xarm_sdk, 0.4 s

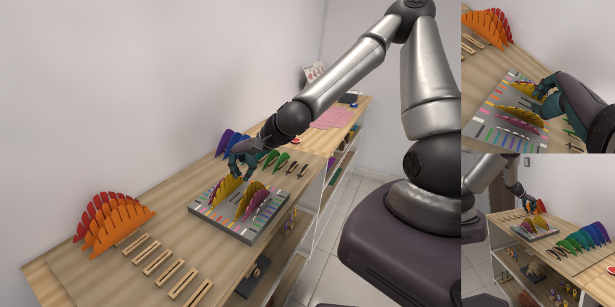R 445 152 150, 10 4 -99, 96 25 11, 14, tips 15 32 124, 24 61 125, 6 61 125, -10 41 61, -22 39 55. Base. Camera 14 503 524, 71 -52 -48, -61 -79 -5
arm.set_servo_cartesian([444.6, 152.1, 150.5, 173.9, -0.9, 104.6])
arm.set_gripper_position(120)
arm.move_thumb(14.9, 32.4, 123.8)
arm.move_index(23.8, 61.2, 125.0)
arm.move_middle(6.1, 60.6, 125.3)
arm.move_ring(-9.9, 41.3, 60.8)
arm.move_little(-21.7, 39.3, 55.2)
base.move(0.0, 0.0, 0.0)

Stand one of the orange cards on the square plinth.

arm.set_servo_cartesian([486.3, 254.3, 167.4, 174.9, -0.5, 104.5])
arm.set_gripper_position(121)
arm.move_thumb(14.9, 32.3, 124.8)
arm.move_index(24.0, 60.6, 125.1)
arm.move_middle(6.1, 60.7, 125.3)
arm.move_ring(-9.9, 40.1, 64.9)
arm.move_little(-21.6, 39.4, 59.2)
